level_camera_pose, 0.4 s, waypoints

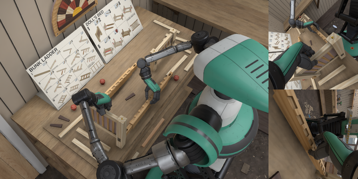R 85 1251 807, -26 83 -49, 93 7 -37, 18, tips 18 31 124, 21 65 125, 3 62 126, -12 59 121, -27 59 109. L -149 1095 642, -6 99 -9, -66 -10 -74, 12, tips 16 -32 124, 21 -60 126, 3 -58 125, -12 -55 121, -27 -55 109. Base. Camera 1320, 0 82 58, 100 0 0
R521813452474583451593507463018t500500500i500500500m500500500r500500500l500500500 L463774410494599491434490426012t500500500i500500500m500500500r500500500l500500500 B500500500

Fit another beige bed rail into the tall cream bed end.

R521813452472580446592507463003t500528488i499485496m501490496r500496499 L463774411494599491434490426001t498473489i499515494m502507497r500503499
